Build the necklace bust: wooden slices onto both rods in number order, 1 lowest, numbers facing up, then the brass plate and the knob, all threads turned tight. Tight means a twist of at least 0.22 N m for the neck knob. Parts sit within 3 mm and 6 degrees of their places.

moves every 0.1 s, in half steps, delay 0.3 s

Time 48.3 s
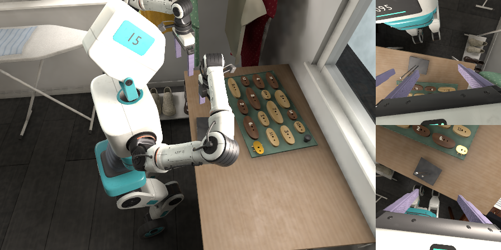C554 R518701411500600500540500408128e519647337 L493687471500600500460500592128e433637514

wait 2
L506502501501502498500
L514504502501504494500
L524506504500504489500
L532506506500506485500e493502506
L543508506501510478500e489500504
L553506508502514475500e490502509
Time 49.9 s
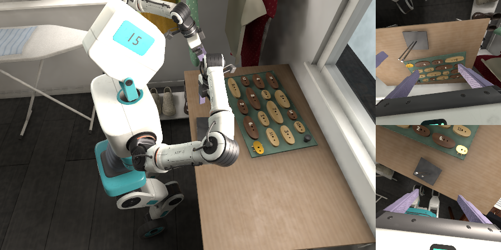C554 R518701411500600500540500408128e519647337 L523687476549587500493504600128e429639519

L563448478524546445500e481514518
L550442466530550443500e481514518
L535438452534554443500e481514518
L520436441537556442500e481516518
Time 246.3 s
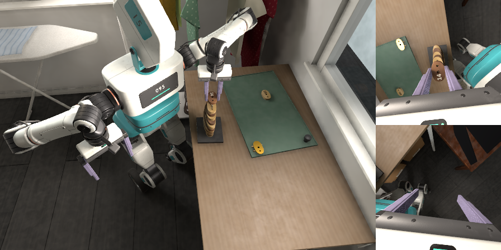C554 R431697351500600500425500434128e365664359 L523707436500600500400500498041e560651501

hold
L500502500
L500510500
L500520500
L500524500
L500524500
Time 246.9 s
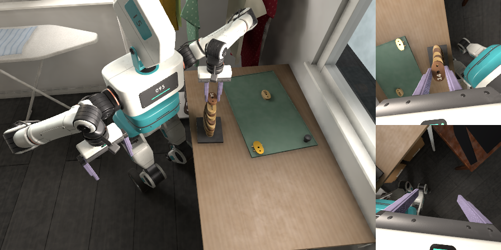C554 R431697351500600500425500434128e365664359 L523708436500600500400500498041e560651501

L500524500
L500526500
L500524500
L500518500500500500513
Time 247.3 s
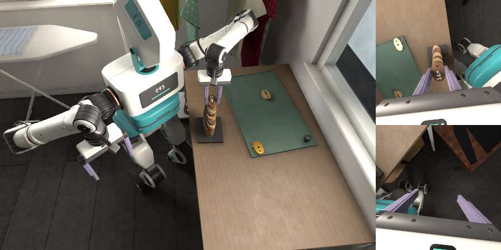C554 R431697351500600500425500434128e365664359 L523713436500600500400500497041e561653500

L500510500
L500504500
hold
hold
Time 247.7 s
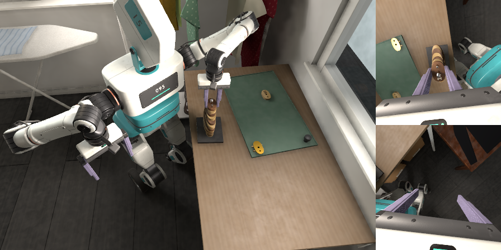C554 R431697351500600500425500434128e365664359 L523717436500600500400500498041e562654500

hold
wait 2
L500486511
L503472523
L514470543e496504549
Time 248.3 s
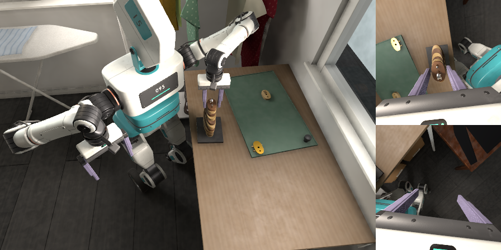C554 R431697351500600500425500434128e365664359 L523717436500600500400500498054e562654500

L532474556e501518566
L563484546e510536561
L589498527e512544547
L601514514502496501500e512546538
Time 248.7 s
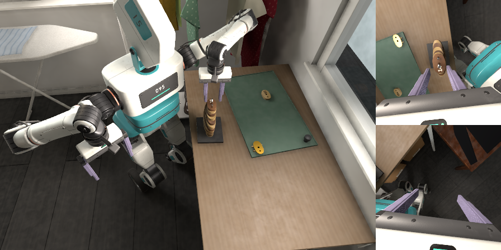C554 R431697351500600500425500434128e365664359 L527711444500600500400500497054e562656510

L602524513e510544531
L599534514501496498500
L597540513501494498500
L596542516501494498500
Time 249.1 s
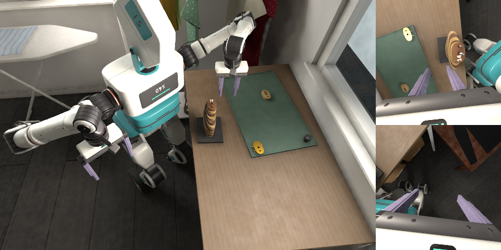C554 R431697351500600500425500434128e365664359 L547713449499600500400499496054e564666519

L594544520502494496500
L590548529502494496500
L588548537501494498500
L582548547499494497500
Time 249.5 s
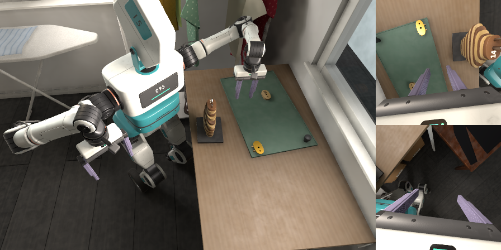C554 R431697351500600500425500434128e365664359 L567722453499600500400499492054e566675525

L576548556499494497500
L568548563501494498500
L561548569501494498500
L554546576501494498500
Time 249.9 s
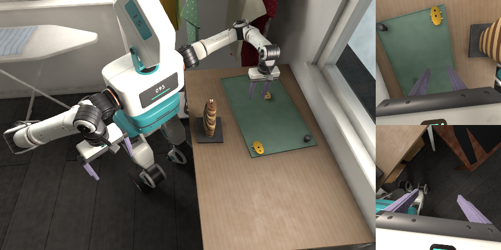C554 R431697351500600500425500434128e365664359 L585732463499600500401499487054e564684533

L549544581501494498500
L545544581501494498500
L543548576501494498500
L540554564
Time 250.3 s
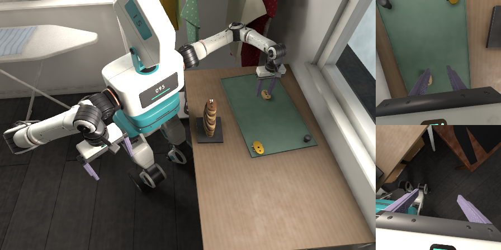C554 R431697351500600500425500434128e365664359 L598744481500600500402500482054e559692542

L535558549500498500500
L526548531
L517534516
L508518506
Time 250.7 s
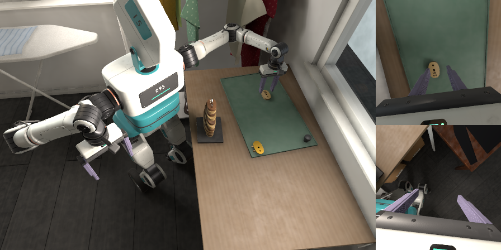C554 R431697351500600500425500434128e365664359 L606755494499600500402499480054e555696548

hold
hold
hold
hold
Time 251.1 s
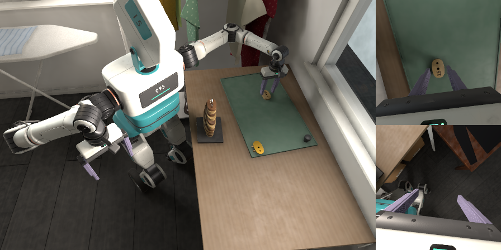C554 R431697351500600500425500434128e365664359 L607759495500600500402500480054e554697548

L500510500
L502520501
L502522501
L501520498
L501518498
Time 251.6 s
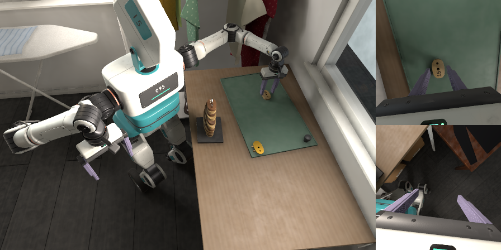C554 R431697351500600500425500434128e365664359 L608761495500600500402500480054e554697548

L500516500
L500510500
hold
hold
